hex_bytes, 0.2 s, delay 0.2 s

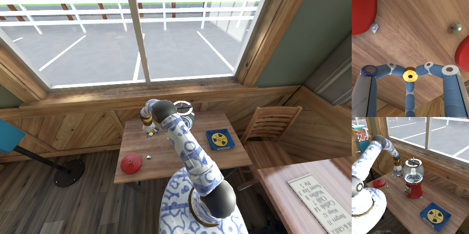R -196 792 509, -1 100 0, -93 -1 -38, 24, tips 0 -20 131, 17 9 131, -17 9 132. Base. Head -7 49. Camera 883, 0 75 66, 100 0 0

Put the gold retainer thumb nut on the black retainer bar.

8277975AF7FA7F9673F05800800800800800800800800800800800800800800
